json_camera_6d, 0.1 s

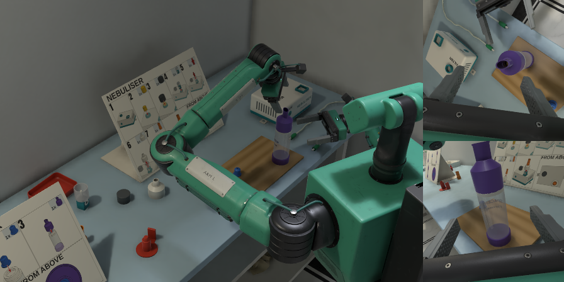R 306 -32 1997, -98 19 -8, -18 -60 78, 104. L 216 -137 1888, 32 44 84, -25 89 -37, 84. Camera 2139, 2 -80 -60
{"right": {"position": [0.306, -0.032, 1.997], "rotation": [-0.101, -0.776, -0.623, -0.183, -0.601, 0.778], "gripper": 0.104}, "left": {"position": [0.216, -0.137, 1.888], "rotation": [0.912, 0.090, -0.401, -0.251, 0.894, -0.370], "gripper": 0.084}}

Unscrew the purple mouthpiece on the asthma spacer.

{"right": {"position": [0.306, -0.032, 1.997], "rotation": [-0.101, -0.776, -0.623, -0.182, -0.601, 0.778], "gripper": 0.104}, "left": {"position": [0.222, -0.131, 1.891], "rotation": [0.823, 0.335, -0.459, -0.525, 0.758, -0.387], "gripper": 0.084}}
